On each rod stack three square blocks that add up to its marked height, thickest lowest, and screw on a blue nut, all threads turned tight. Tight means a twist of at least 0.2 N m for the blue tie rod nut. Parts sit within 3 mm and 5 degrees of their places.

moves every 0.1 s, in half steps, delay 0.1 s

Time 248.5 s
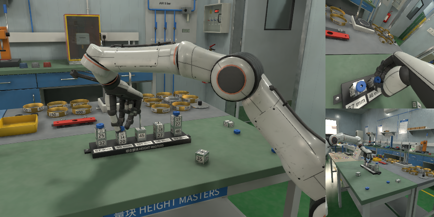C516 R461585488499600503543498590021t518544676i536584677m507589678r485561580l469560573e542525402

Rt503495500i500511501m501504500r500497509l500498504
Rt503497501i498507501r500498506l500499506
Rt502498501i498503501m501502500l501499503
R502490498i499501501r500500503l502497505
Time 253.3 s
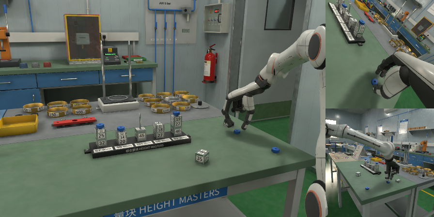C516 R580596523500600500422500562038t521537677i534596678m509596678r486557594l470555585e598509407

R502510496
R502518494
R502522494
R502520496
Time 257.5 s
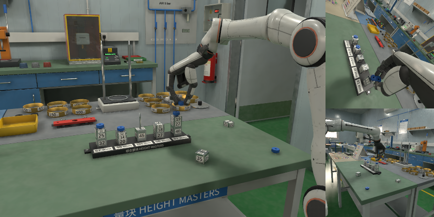C516 R513566506501600499412501548017t521548676i534586678m508586678r485560580l469559572e582506399

R414520476502494502500
R435534481
R457548487502496504500
R478550492
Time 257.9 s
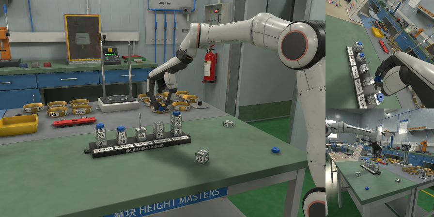C516 R498571502501600500411501545017t521548676i534586678m508586678r485560580l469559572e578507401

R496538498
R504520498
R504508498
hold
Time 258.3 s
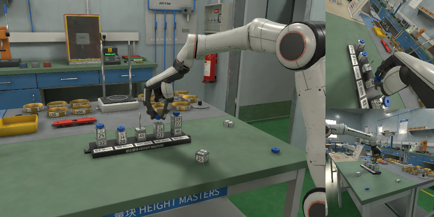C516 R496579501500600500410500545017t521548676i534586678m508586678r485560580l469559572e578508401

Rt503515496m500493497r500501499
hold
hold
hold
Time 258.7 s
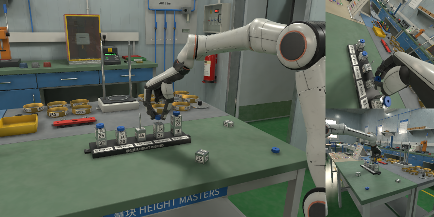C516 R497579501500600500410500545017t522548676i534586678m508586677r486561579l469559572e578508401

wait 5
R504498498498500500500
R504500498
R504502498
R504504498498500500500
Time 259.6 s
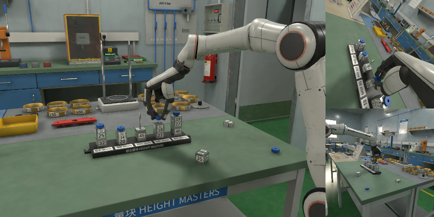C516 R497579501500600499410500545017t522548676i534586678m508586677r486561579l469559572e578508401

hold
R502498498
hold
hold
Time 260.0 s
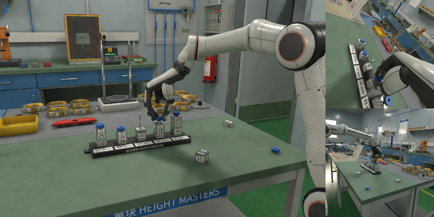C516 R497580501500600498410501545017t522548676i534586678m508586677r486561579l469559572e577508402

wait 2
R500500498
R500504498
R500508498
R502508498
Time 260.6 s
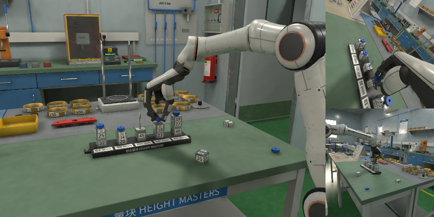C516 R497581501500600499410501545017t522548676i534586678m508586677r486561579l469559572e577508402

R502506498500504500500t501515495
R502504498500518500500
R502502498500534500500
R502500498500546498500
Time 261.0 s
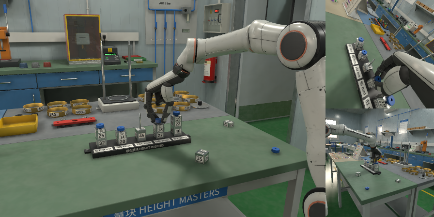C516 R497582501500600498415501553017t521547676i533586678m508586677r486561579l469559572e578508400

R502500498502552498500
R502502498502546498500
R502500498502540496500
R502500500500526496500
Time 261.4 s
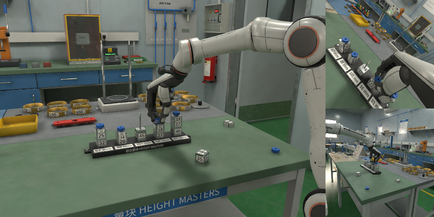C516 R497582501499600498439501579017t521547676i533585678m508586677r486561579l469559572e578505394

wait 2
Rt502514496i499493498m500495498
Rt501506498i499497499m500498499
Rt500499500i500501500m500501500
R504502498500500500500
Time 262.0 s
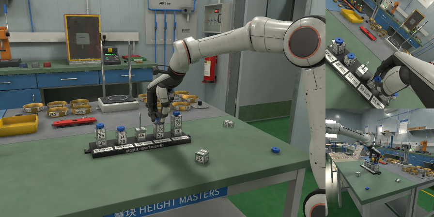C516 R497582501500600498445501584018t521547676i534586678m509586677r486561579l469559572e578505394

Rt500499500i500502500m500502500
Rt500498500i500502500m500502500
Rm500502500
hold
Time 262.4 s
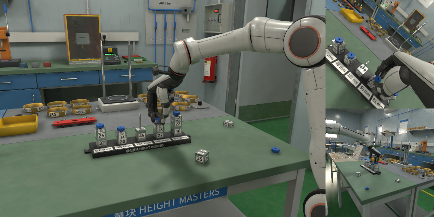C516 R497583501500600498445501584023t521544676i534589678m509588677r486561579l469559572e578505393

R502496500
R515496511502500500500
R534494526504500500500
R524494528
R491496517r501499501l500499501
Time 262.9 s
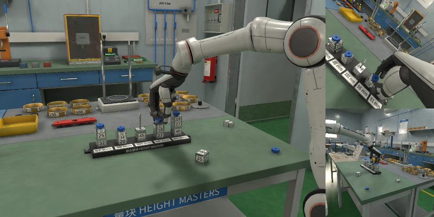C516 R501582505500600500445500584024t521544676i534589678m509589677r486561579l469559572e579505395

R457500491t500499500i500501500m500501500r501498506l500498505
R438500464r500498505l500498504
R454498443t505501500
R484498437t511509500r499499503l501500502
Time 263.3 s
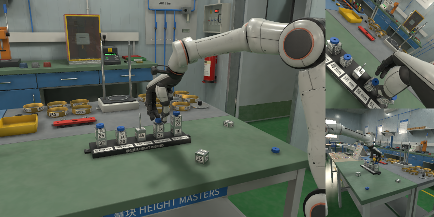C516 R493582502500600500445501583034t515535677i534590678m509590677r486559584l469557576e576506394

R524496468t504505500l501500502
R547496509t500501500m500500501r500500503l501500502
R562500534m500495499r500500503l500500502
R569500541m499490498r500500503l500500502
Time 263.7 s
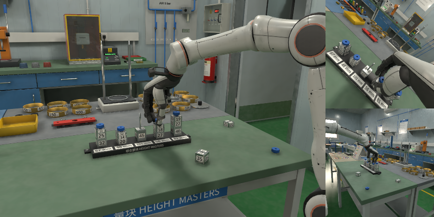C516 R497582498500600501444499583030t522543677i534591678m509598680r486558587l469557579e580504391

R535500539m500492497r500500503l500500502
R484500533i498491498m500499499r500500503l501500502
R441500506m500501500r500499502l501500502
R430498471i500499500m500502501r500499502l501500502
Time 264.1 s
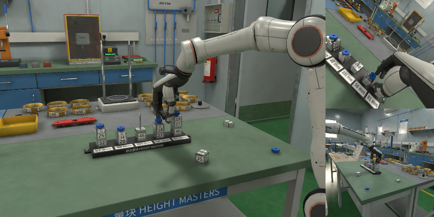C516 R501582505500600500445500583025t521543676i534590678m509588677r486558591l469557581e579505395

R454496445t504502500i500501500l500499502
R486498439t509509499r500500501
R526498468
R547498509t500501500l501500501
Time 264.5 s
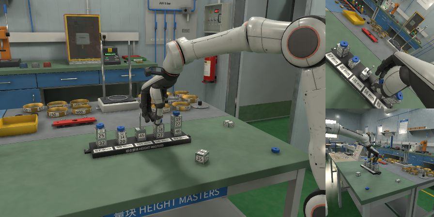C516 R492582495500600500445500583028t522542677i534590678m509592678r486557593l469556584e579504390

R562500536t499500500
R569500541m498490497
R535500539m499492497
R483500535i498491498m500499499
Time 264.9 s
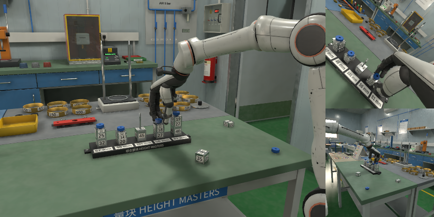C516 R501582501500600500445500583031t521543676i535598679m509591678r486557593l470556584e581504391

R443500508m500501500
R430498471i500499500
R452496444t504502500m500501501
R486498439t509509500i500501501
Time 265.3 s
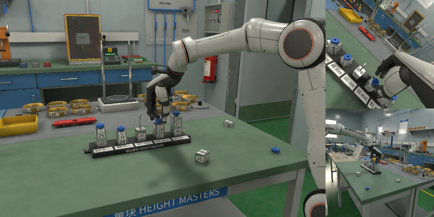C516 R492582501500600499445501583033t517536677i533590678m508590677r486557593l470556584e576506394

R528498468t503504499
R549496510t500501500
R564500537
R569502541t499499500m499490497
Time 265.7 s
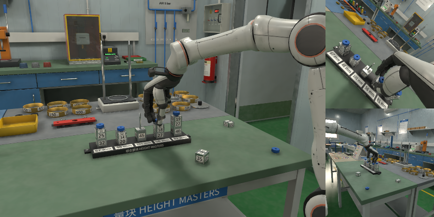C516 R497582498500600501444499583031t522543677i533591678m509598680r486557593l470556584e580504391

R533500538m500492497
R482500533i499490498m500499500
R443500506i500496499
R432498473i500499500m500502501
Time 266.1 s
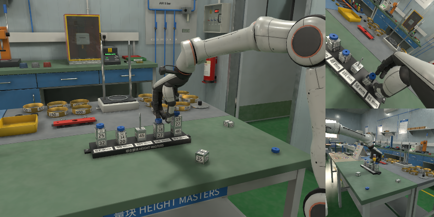C516 R499582506500600500445500583026t521542676i534590678m509589678r486557593l470556584e577506396

R454496447i500501500m500501500
R486498439t508509499
R526498468
R549496512t501501500
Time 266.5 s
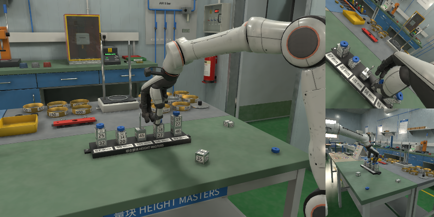C516 R491582496501600500445500584028t521542677i534590678m509591678r486557593l470556584e577505392

R564500537t499500500
R569500541m499490497
R535500539m499492497
R483500535i498490498m500499499
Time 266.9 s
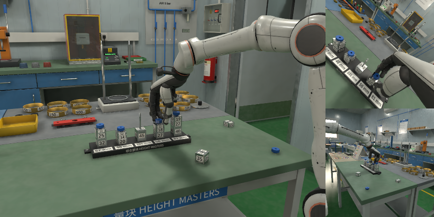C516 R503582502500600500445500583030t521543676i535596679m509590678r486557593l470556584e580505392

R443500506m500501500
R430498473i500499500m500502501
R454496447t504502500i500501500m500501501
R488498439t509509499
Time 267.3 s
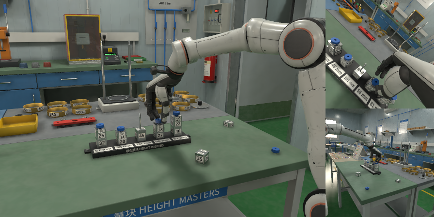C516 R492582501500600499445501583033t517536677i534589678m509591678r486557593l470556584e576506394

R526498468t503504500
R549496510t500501500
R564500537t499500500
R569502543m499490497
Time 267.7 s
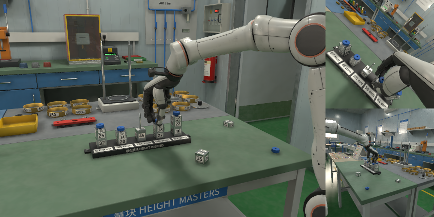C516 R497582498500600501444499583031t522543677i534591678m510599680r486557593l470556584e580504390

R533500540m499491497
R483500535i498490498m500498499
R443500506m500501500
R432500471i500499500
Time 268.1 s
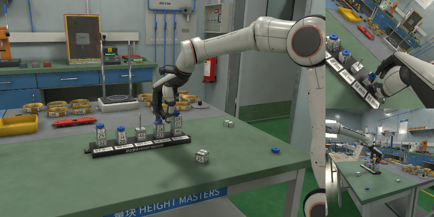C516 R499582506500600500445500583026t521543676i534590678m509589677r486557593l470556584e577506396

R454496447i500501501
R488498439t509509499
R526496470t502503500i500501500
R547496511
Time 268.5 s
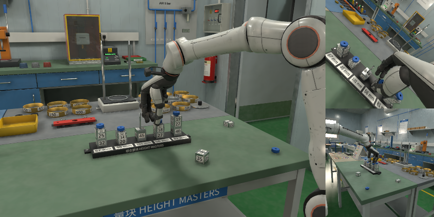C516 R492582495500600500445500583028t522542677i534590679m509592678r486557593l470556584e579504390

R564500537t499500500
R571500541m499490498
R552500528m500492498
R527500512i498490498m500499500
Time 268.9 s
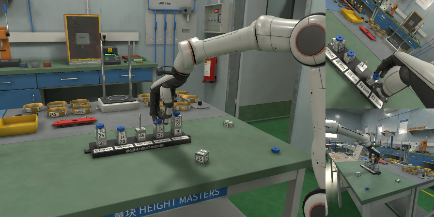C516 R503582502500600500445500583030t522543677i535597679m509590678r486557593l470556584e581504391

Ri499494499
Ri499495499
Rm500501500
R483498509
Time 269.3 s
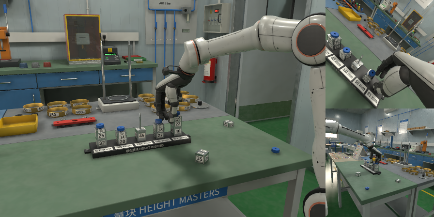C516 R505582503500600500445500584025t522543677i533589678m509590678r486557593l470556584e581504391

R458498521i501500500
R438500504i501501500
R432498471i501503500
R452496446
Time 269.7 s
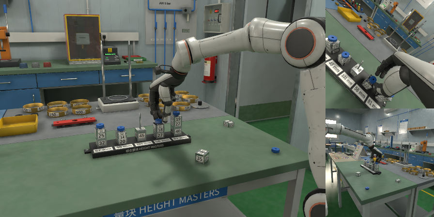C516 R496582505501600500445501584031t514537677i534588677m509590678r486557593l470556584e576506396

R486498439t509509499i500502501
R526498468t503504499
R550496508t500501500
R564500537t499500500
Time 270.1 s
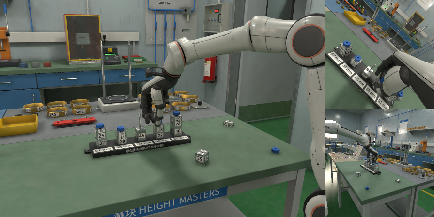C516 R494582496500600501445499583030t523543676i534591678m510597680r486557593l470556584e579504390

R569500541m499490497
R535500539i499496499m499492498
R484500533i498491498m500499500
R443500506
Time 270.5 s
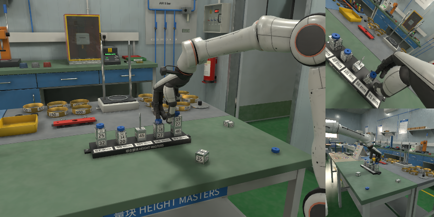C516 R502582504500600500445500583026t522543676i534591678m509589677r486557593l470556584e579505395

R430498471
R452496446i500501500m500501500
R488498441t508509499i500501500
R528498468
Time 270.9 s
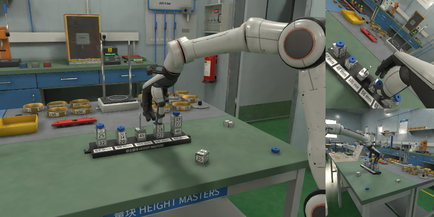C516 R491582498501600500445500583028t521541677i533590678m509590678r486557593l470556584e577505392

R549496510t500501500
R562500536t499500500
R569502541m499490497
R535500539m499492498
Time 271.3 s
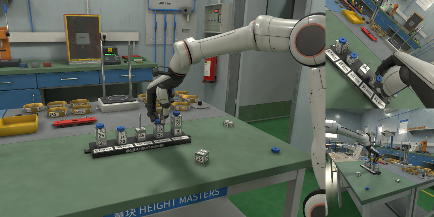C516 R498582499500600501445499583031t521543676i534594679m509596679r486557593l470556584e580504391

R483500535t500499500i498490498m500499500
R443500508
R432500471i500499500
R454496445i500501500m500501500
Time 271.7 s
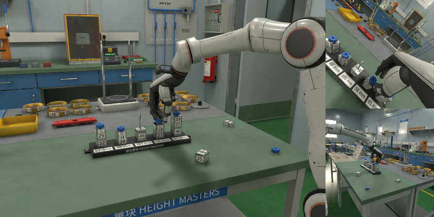C516 R496582505501600500445501583030t513538676i533589678m509590678r486557593l470556584e576506396

R484500437t512508500
R524498468
R549496510t501501500
R564498537t499500500
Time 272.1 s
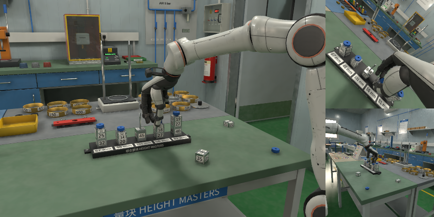C516 R493582495500600501445499583029t523543677i533590678m510597679r486557593l470556584e579504390

R571500543m498490497
R536500531m499490497
R489500513i498490498m500498499
R462500493502500500500i499493499m500501501
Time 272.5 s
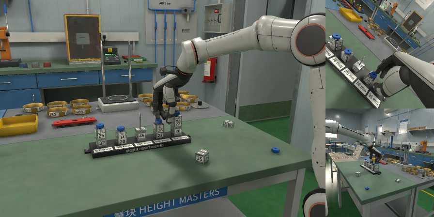C516 R502582503500600500445500583027t521543677i534593678m509589677r486557593l470556584e579505393

R471500484504500500500
R487498487504500502500
Ri500499500
Ri501502500
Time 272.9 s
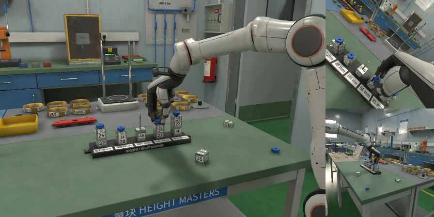C516 R496582501499600502445498583025t521543677i533588678m509590678r486557593l470556584e579505392

hold
R502498498i500502500
R502498498500486500500
R502498498500464498500
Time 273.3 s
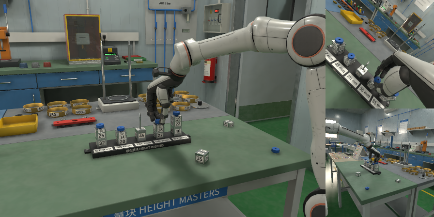C516 R496582501499600502444498583026t521543677i534590678m509590678r486557593l470556584e579505392

R502498500500452500500
R502498500500448502500
R502498500500446502500
R502496500500444502500
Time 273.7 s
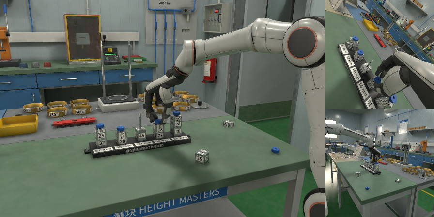C516 R496582501500600503415498553026t521543677i533590678m509590678r486557593l470556584e578506397

R502498500500456502500t500505500i500496500m500495500
R502500500498478502500
R502502500498496500500t499500500i500496500m500494500
R502500500498504500500t500499500i500496501m500498500
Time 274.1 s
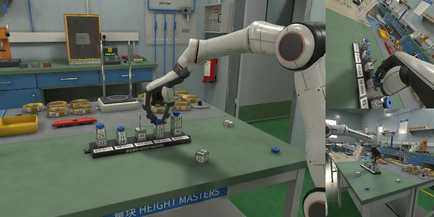C516 R496582501499600503406498535021t522544677i533587678m509587678r486557593l470556584e577508402

R502500498500510502500i500496500m500500499
R502500498500514502500t500503499i500500499m500498499
R502498498500520500500t501517495i499495497m500492496r500500498l500500498
R502498498500530500500t503531490i498487495m500485494r500500496l500500496
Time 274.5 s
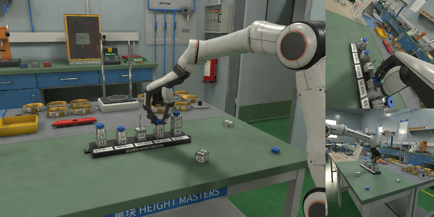C516 R496583501499600502411498545019t521545676i534585677m509585678r486557593l470556584e578507400

R502498498500538500500t504539484i497482493m499481491r500500496l501500496
R502496498500546500500t505537485r500500496l501501496
R502498500502550500500m498480491r500500496l501501497
R502496500502552500500t508536486r500501496l501501497
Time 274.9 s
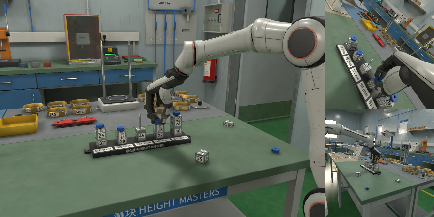C516 R496583501499600501430498572015t518547676i534583677m508585678r486557587l470557579e579505394

R502498500500550498500r500501496l500501497
R502498500500552498500
R502498500502554500500t510536486r499501496l500501497
R502498498502554500500
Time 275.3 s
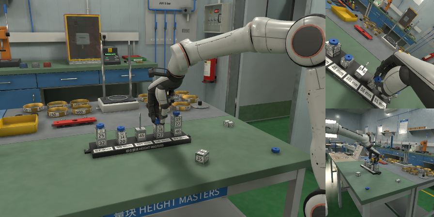C516 R496583501499600501458498591014t517548676i534583677m507583677r486558584l470558576e578505392

R502498500500554498500r500501497l500501497
R502496500500556498500t512536486i496483494r500502498
R502496500500556498500
R502498500500558500500
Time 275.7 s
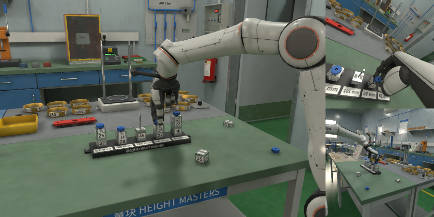C516 R496583501498600502502498600013t516548676i535583677m507583677r486560580l469559572e573506393

R502498500500558500500t514536485r499502499
R504498500498554498500
R504498500498544498500
R504498500498528498500t517536485
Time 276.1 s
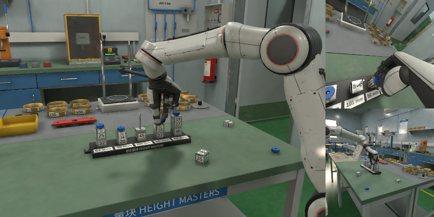C516 R496583501499600503536498593013t515548675i535582677m507584677r485561579l469559572e567509396

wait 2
Rt518534487
Rt509517495i497492497m501491496
Rt499500500i500501500m500500501
R504498498t500499500m500501500
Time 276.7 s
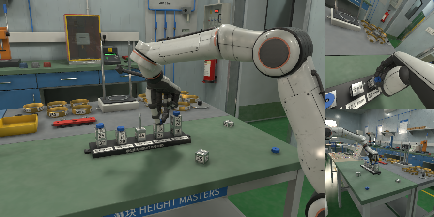C516 R496583501500600503542497591014t514547676i535582677m508584678r485561579l469559572e563511398

Rt501499500i500502500m499501500
Rt501499499i500502499m500502499
Rt501498500i500503500m500503500
Rt504494500i500508500m501507500r500500504l500499502
